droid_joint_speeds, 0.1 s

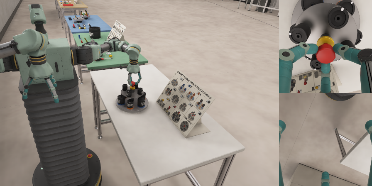R joints 109 15 -75 104 -113 130 138, 384 -9 378, 0 0 -100, 0 100 0, 142, tips 0 -82 147, 71 41 147, -71 41 147. L joints 98 139 -90 133 -132 122 139, 59 538 178, 0 0 -100, -99 -12 0, 31, tips 0 24 147, 20 -12 146, -20 -11 146. Torso joints 437. Base. Camera 1247 61 866, -78 35 -52, 38 92 5

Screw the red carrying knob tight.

[0.00, 0.00, 0.00, 0.00, 0.00, 0.00, 0.00, 0.00, 0.000, 0.000, 0.000, 0.000, 0.000, 0.000, 0.000, 0.000, 0.000, -0.44, -0.01, 0.02, 0.01, 0.38, -0.58, -1.80, 0.91, 0.000, -0.085, -0.061, -0.089, 0.061, -0.107, 0.093, 0.052, -0.105, -0.001, 0.000, 0.000, 0.00]
